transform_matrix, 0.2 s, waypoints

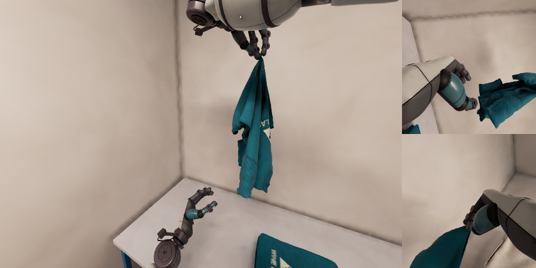R 731 -10 953, 40 -50 -76, 49 -59 64, 0, tips 18 51 152, 30 58 154, 5 66 154. L 632 137 363, 40 -78 48, -89 -46 0, 60, tips 22 -18 153, 30 -98 155, 6 -98 154. Base. Head 17 14. Camera 135 27 786, 93 29 -25, 30 -96 0
right matrix: 0.775 0.485 0.404 0.731 0.632 -0.590 -0.502 -0.010 -0.005 0.645 -0.764 0.953; gripper: 0.000; thumb: 0.018 0.051 0.152; index: 0.030 0.058 0.154; middle: 0.005 0.066 0.154
left matrix: -0.217 -0.889 0.402 0.632 0.428 -0.457 -0.780 0.137 0.878 0.003 0.479 0.363; gripper: 0.060; thumb: 0.022 -0.018 0.153; index: 0.030 -0.098 0.155; middle: 0.006 -0.098 0.154
base: 0.000 0.000 0.000
head: 0.300 0.251

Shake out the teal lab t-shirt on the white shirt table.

right matrix: 0.775 0.485 0.405 0.731 0.632 -0.590 -0.503 -0.010 -0.005 0.645 -0.764 0.954; thumb: 0.026 0.083 0.137; index: 0.028 0.037 0.143; middle: 0.007 0.056 0.148
left matrix: -0.184 -0.919 0.348 0.643 0.434 -0.394 -0.810 0.127 0.882 0.002 0.472 0.368; gripper: 0.049; thumb: 0.022 -0.023 0.153; index: 0.030 -0.093 0.155; middle: 0.006 -0.090 0.154
